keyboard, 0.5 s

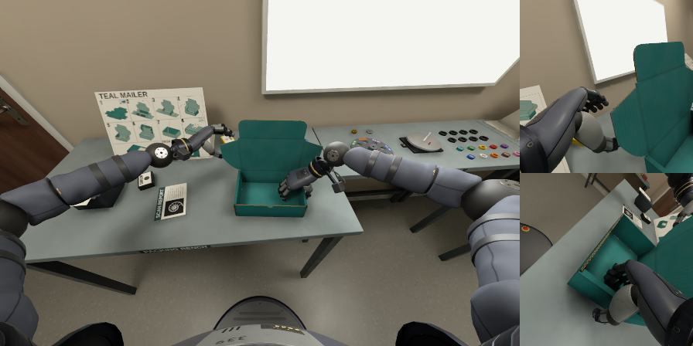R 134 540 366, 7 100 1, -100 7 -2, 62, tips 15 8 124, 21 85 125, 4 85 125, -12 86 121, -27 88 109. L -119 399 500, 67 68 29, -27 59 -76, 68, tips 15 -5 124, 21 -88 125, 4 -88 125, -13 -88 122, -28 -90 109. Base. Head 0 48. Camera 1410, 0 74 67, 100 0 0

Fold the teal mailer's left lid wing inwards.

R> x1 L> d11 f5 s34 k8 l1 x8 thumb 0 -8 1 index 0 3 0 middle 0 2 0 ring 0 2 0 little -1 2 0
